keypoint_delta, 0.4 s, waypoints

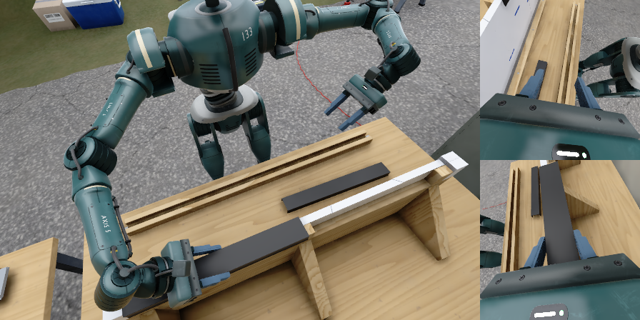R -93 544 98, 71 65 27, 36 0 -93, 52. L 246 494 480, -69 67 -27, -36 1 93, 62. Base. Camera 803, -7 82 57, 100 8 0

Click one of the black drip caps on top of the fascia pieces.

R500510501504500491497500510 L500500500 B500500500
